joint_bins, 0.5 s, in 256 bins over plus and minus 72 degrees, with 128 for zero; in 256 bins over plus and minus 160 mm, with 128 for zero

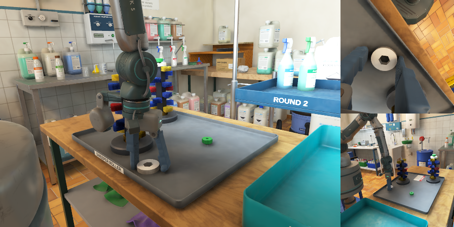R joints 1 50 121 29 10 -40, 464 11 17, 0 8 -100, -17 98 8, 67. Torso joints 275. Camera 15 -298 303, 87 41 -28, 41 -91 -4

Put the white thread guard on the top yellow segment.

128 126 129 123 129 132 132 128
